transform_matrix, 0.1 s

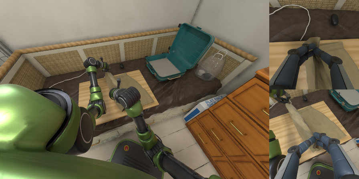R 405 247 287, 65 24 -72, 37 -93 2, 0, tips 0 -3 145, 12 6 149, -12 12 145. L 660 557 176, 51 27 -82, 54 -84 6, 0, tips 0 6 145, 12 -5 147, -12 -5 146. Base. Head 22 52. Camera 103 31 769, 57 23 -79, 37 -93 0
right matrix: 0.666 0.365 0.651 0.405 0.280 -0.931 0.236 0.247 0.692 0.025 -0.721 0.287; gripper: 0.000; thumb: 0.000 -0.003 0.145; index: 0.012 0.006 0.149; middle: -0.012 0.012 0.145
left matrix: 0.674 0.536 0.509 0.660 0.467 -0.843 0.269 0.557 0.573 0.056 -0.818 0.176; gripper: 0.000; thumb: 0.000 0.006 0.145; index: 0.012 -0.005 0.147; middle: -0.012 -0.005 0.146
base: 0.000 0.000 0.000
head: 0.384 0.907

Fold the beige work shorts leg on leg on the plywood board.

right matrix: 0.690 0.398 0.604 0.431 0.298 -0.917 0.263 0.219 0.659 -0.002 -0.752 0.274; thumb: 0.000 0.011 0.138; index: 0.012 -0.011 0.140; middle: -0.012 0.006 0.142
left matrix: 0.677 0.584 0.447 0.680 0.503 -0.811 0.297 0.536 0.536 0.024 -0.844 0.172; thumb: 0.000 -0.008 0.138; index: 0.012 0.007 0.142; middle: -0.012 0.006 0.141
